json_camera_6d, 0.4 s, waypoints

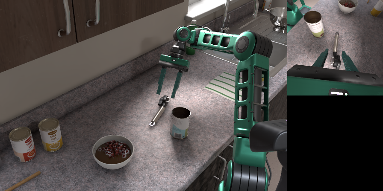R 100 -8 1359, -26 96 3, -91 -26 33, 58. Camera 853, 2 -82 -57
{"arm": {"position": [0.100, -0.008, 1.359], "rotation": [-0.331, -0.058, -0.942, -0.907, -0.257, 0.335], "gripper": 0.058}}

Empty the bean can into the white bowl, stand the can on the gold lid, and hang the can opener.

{"arm": {"position": [0.098, 0.000, 1.359], "rotation": [-0.333, -0.063, -0.941, -0.906, -0.256, 0.337], "gripper": 0.058}}
